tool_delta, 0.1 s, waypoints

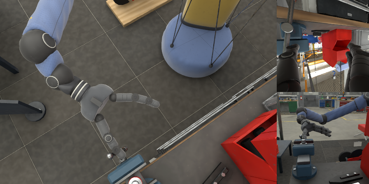R -6 614 70, 82 27 -51, 55 -12 83, 152, tips 0 -89 178, 15 90 178, -15 90 178. Camera 1586, 0 96 28, 100 0 0

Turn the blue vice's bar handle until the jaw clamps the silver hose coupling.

R555436492500501499500t500496498i500500500m500500500
